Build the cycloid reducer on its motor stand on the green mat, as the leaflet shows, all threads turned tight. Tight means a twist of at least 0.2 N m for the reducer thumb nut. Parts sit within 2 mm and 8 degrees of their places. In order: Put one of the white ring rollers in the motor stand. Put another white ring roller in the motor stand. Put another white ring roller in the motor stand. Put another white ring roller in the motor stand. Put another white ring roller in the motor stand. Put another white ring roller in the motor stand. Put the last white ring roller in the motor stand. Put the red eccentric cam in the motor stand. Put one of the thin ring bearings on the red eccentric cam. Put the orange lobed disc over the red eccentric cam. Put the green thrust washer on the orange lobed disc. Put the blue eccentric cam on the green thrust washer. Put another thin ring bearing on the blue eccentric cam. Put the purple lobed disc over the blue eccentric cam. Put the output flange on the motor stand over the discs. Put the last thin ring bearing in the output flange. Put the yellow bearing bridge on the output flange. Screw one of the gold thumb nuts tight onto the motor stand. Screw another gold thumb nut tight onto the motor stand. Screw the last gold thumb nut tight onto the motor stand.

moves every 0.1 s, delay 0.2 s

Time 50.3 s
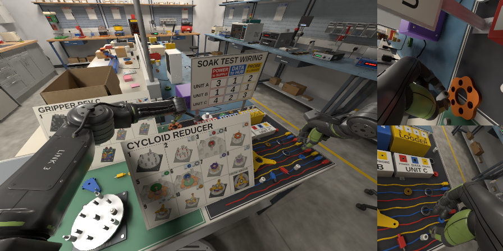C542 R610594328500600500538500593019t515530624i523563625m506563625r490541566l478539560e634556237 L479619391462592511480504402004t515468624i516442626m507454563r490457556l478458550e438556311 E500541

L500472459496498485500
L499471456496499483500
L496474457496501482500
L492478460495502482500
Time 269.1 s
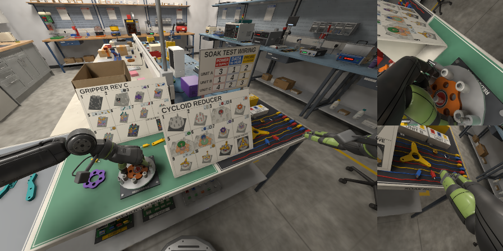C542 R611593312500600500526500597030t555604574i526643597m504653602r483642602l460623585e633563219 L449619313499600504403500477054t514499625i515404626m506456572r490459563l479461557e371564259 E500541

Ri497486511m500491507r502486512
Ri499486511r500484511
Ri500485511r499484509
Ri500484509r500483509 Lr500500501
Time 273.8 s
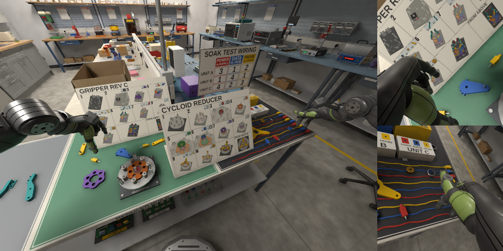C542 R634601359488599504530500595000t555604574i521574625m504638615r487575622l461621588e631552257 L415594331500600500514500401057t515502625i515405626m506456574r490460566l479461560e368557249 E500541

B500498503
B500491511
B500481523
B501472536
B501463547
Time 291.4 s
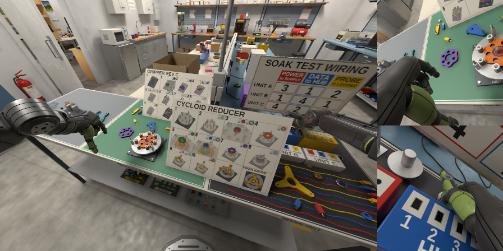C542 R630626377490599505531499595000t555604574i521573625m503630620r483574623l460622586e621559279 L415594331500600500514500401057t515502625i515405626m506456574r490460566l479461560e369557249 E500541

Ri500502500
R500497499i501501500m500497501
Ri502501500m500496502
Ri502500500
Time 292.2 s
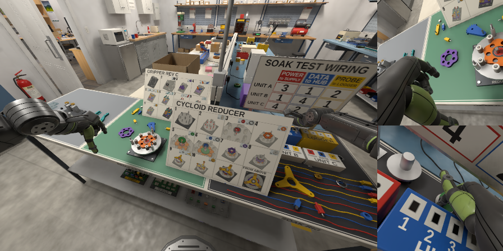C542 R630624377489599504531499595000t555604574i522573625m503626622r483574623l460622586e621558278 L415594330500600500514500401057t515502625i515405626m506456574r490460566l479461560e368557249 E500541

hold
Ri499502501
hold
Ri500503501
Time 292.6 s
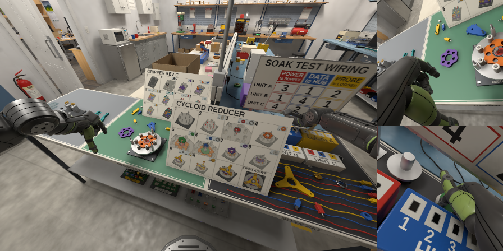C542 R630624377489599504531499595000t555604574i521572625m503625622r483574623l460622586e621558278 L415594330500600500514500401057t515502625i515405626m506456574r490460566l479461560e368557249 E500541

R499496499i501504500
R499494499i501503500
R500494498i501502500
R500495498i501503500
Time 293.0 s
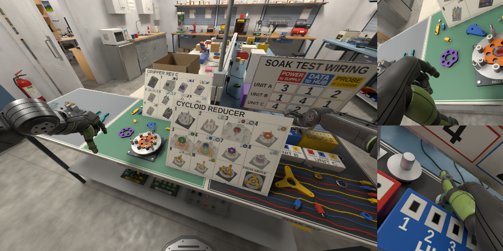C542 R629624377489599504531499595000t555604574i521573626m503625622r483574623l460622586e621558278 L415594330500600500514500401057t515502625i515405626m506456574r490460566l479461560e368557249 E500541

hold
Ri500503500
Ri499503500
Ri498504500
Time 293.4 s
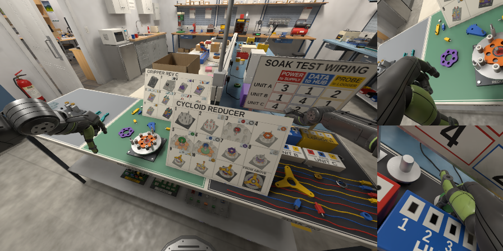C542 R629622377489599504531499595000t555604574i522573625m503625622r483574623l460622586e621557278 L415594330500600500514500401057t515502625i515405626m506456574r490460566l479461560e368557249 E500541

R499498498
R499496496503500499500e504494494
R498494494505500498500
R498492493505500498500i501503501
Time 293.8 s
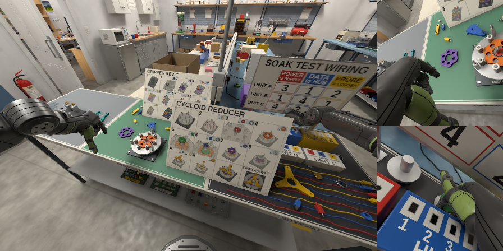C542 R629622377489599504531499595000t555604574i520573625m503626622r483574623l460622586e621557277 L415594330500600500514500401057t515502625i515405626m506456574r490460566l479461560e368557249 E500541

R498493493505500499500
R497489494505500499500i502503501
R497489493504500499500
R498490494504500499500i501504500
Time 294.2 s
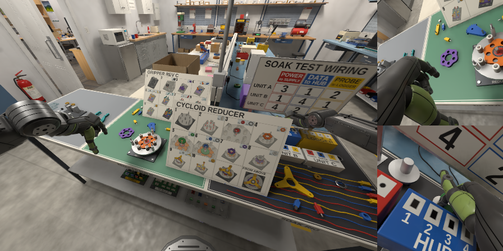C542 R629621375492599512531491595000t555604574i521573625m503626622r483574623l460622586e625556272 L415595330500600500514500401057t515502625i515405626m506456574r490460566l479461560e368557248 E500541

R499490496504500499500i500504500
R499487497503500499500i499504500
R499485496i498504500
R497485493
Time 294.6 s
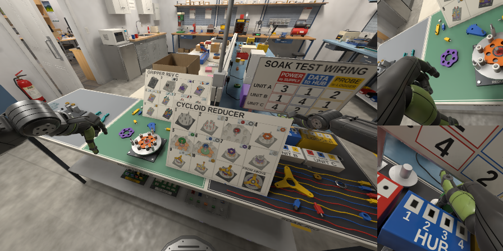C542 R628616373494598518530485594000t555604574i522574625m503626622r483574623l460622586e627555267 L415595331500600500514500401057t515502625i515405626m506456574r490460566l479461560e368557249 E500541

R497486491
R497486490i499503501
R497485492i500502501
R499485495
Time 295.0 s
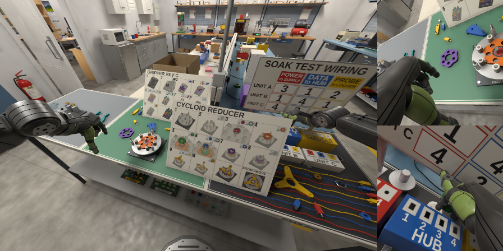C542 R627611371494598519530483594000t555604574i520574625m503626622r483574623l460622586e629554263 L415595331500600500514500401057t515502625i515405626m506456574r490460566l479461560e368557249 E500541

R499486499i502503500
R499491500
Ri502502500
Ri501503500
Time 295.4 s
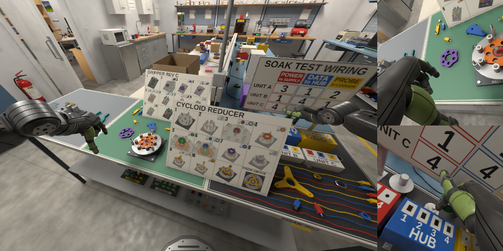C542 R627605369494598519530483594000t555604574i521573626m503626622r483574623l460622586e630553261 L415595331500600500514500401057t515502625i515405626m506456574r490460566l479461560e368557249 E500541

Ri499503500
hold
R499495498 L501499499500501500500
R498484497i498504500 L504499502500506500500
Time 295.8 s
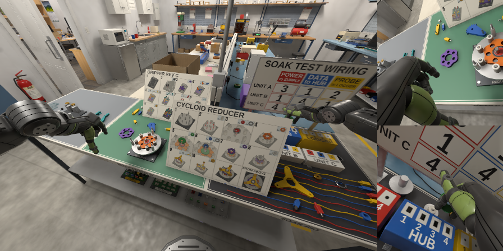C542 R627604369494598519530484594000t555604574i522573625m503625622r483574623l460622586e630552261 L415595331500600500514500401057t515502625i515405626m506456574r490460566l479461560e368557249 E500541

R496471495 L508500504500511500500
R493459493i499503501 L511500506500514500500
R490452492499498500500i500502501e500488495 L514500507500517500500
R486450492497496501500i501501501e498485499 L515500508501518500500
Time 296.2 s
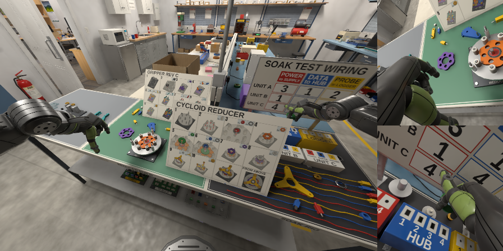C542 R626598368494598519530483594000t555604574i520573625m503626622r483574623l460622586e630551260 L417595332500600500506500400057t515502625i515405626m506456574r490460566l479461560e369557250 E500541

R483450491496495501500i502502500e496484505 L514500508501519500500
R479451491495494501500i502503500 L514500508500519500500
R475455490494492501500 L515501508500519500500
R469459490494490501500i500504500 L515500508500518500500e504499514
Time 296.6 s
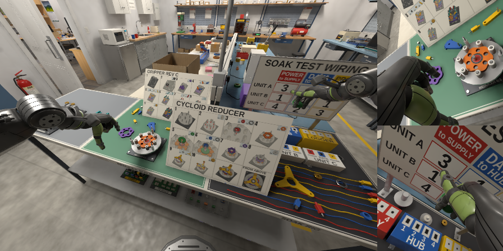C542 R620576365492598516526487596000t555604574i521573626m503625622r483574623l460622586e630545259 L423594336499600500479500402057t515502625i515405626m506456574r490460566l479461560e370558254 E500541

R463466490494490501500i499504500 L514500507500518500500
R457473490495491501500i498504500 L515500507501518499500
R453481491497491501500 L515501507500518499500
R450488492498492500500i498503500e492489509 L515500508500519500500
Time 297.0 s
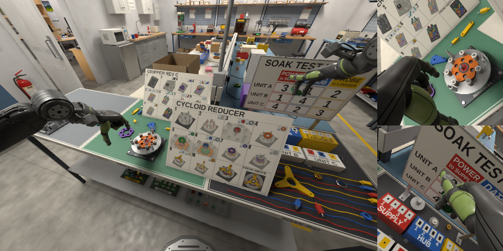C542 R607559360490599506513495599000t555604574i522574625m503625622r483574623l460622586e627538263 L430595340499600500452499412057t515502625i515405626m506456574r490460566l479461560e372558260 E500541

R449494493499493500500i499502501e491488510 L515500508500519500500
R448497493499493501500i500501501e491491511 L515501507500518500500
R449498494500493501500i502501501e490491512 L514501507501518500500
R448499494500493500500i502502500 L515500508501519500500
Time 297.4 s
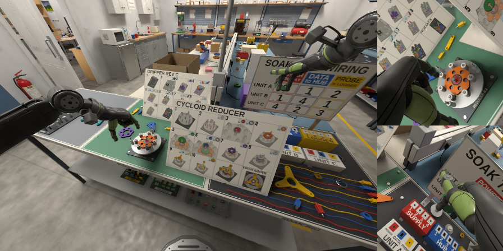C542 R585553356489599501500499600000t555604574i520573625m503626622r483574623l460622586e623532267 L437595343500600500429500430057t515502625i515405626m506456574r490460566l479461560e375560268 E500541

R449499493500493500500i502503500 L515500508500518500500
R448499493500492501500m500497501 L514500507500517500500
R449499494500493501500i500503500m500496501e482488517 L513500506500516500500
R449499493500493500500i499503500e480487517 L510500504500513500500
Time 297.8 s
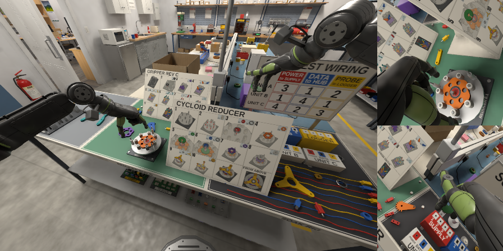C542 R563553354489599500490499599000t555604574i522573625m503625623r483574623l460622586e618528273 L443596347500600500412500452057t515502625i515405626m506456574r490460566l479461560e381562277 E500541

R448499492500493500500e477488519 L507499503500509500500
R449499493500493501500i498504500e476490519 L504499501
R449498494500493501500m501497502e474490519 L501499499
R451498494500493500500i499505501e472491519
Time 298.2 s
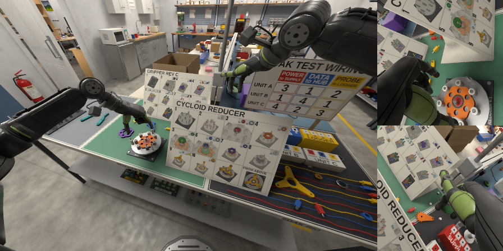C542 R540553351489599498479500598000t555604574i521573625m502624622r483574623l460622586e609523281 L448596350500600500404500470057t515502625i515405626m506456574r490460566l479461560e386563283 E500541

R455499494501494500500i500504501e473493517
R463500495501495501500e477495513
R475499496500496501500i501504500
R489499497
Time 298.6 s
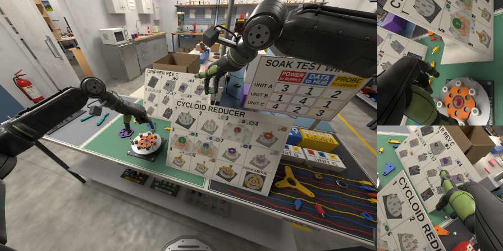C542 R518553349489599497469499595000t555604574i520574625m502625622r483574623l460622586e597519289 L448596350500600500404500471057t515502625i515405626m506456574r490460566l479461560e386563283 E500541

hold
hold
hold
hold
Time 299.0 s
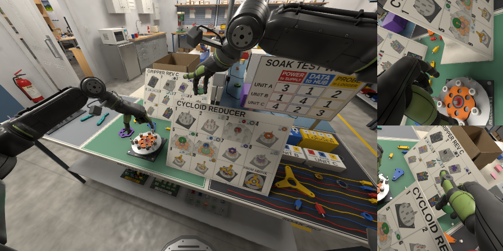C542 R511553348489599497466499594000t555604574i521574625m502625623r483574623l460622586e593518291 L448596350500600500404500471057t515502625i515405626m506456574r490460566l479461560e386563283 E500541

Ri500503501
hold
R502499499
hold
hold
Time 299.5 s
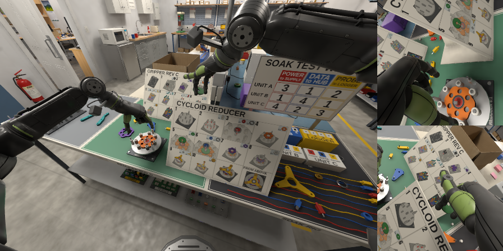C542 R511553348489599497466499594000t555604574i521574626m502625623r483574623l460622586e593518291 L448596350500600500404500471057t515502625i515405626m506456574r490460566l479461560e386563283 E500541

Ri500503500m502497501
hold
B500504500
B498512500
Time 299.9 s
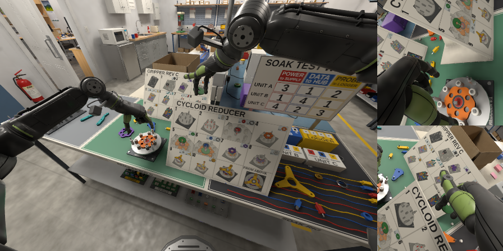C542 R512553348489599497466499594000t555604574i521573626m503625623r483574623l460622586e593518291 L448596350500600500404500471057t515502625i515405626m506456574r490460566l479461560e386563283 E500541

Rm500496502 B497523500
B496534500
B495543500
Rm501497501 B494550500
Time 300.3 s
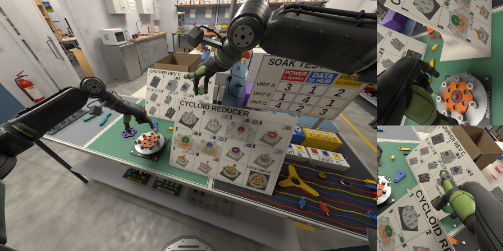C542 R511553348488599497466499594000t555604574i521573626m503625622r483574623l460622586e593518291 L447596350500600500404500471057t515502625i515404626m506456574r490460566l479461560e386563283 E500541

B493554500
B493557499
B493556499
B493554500
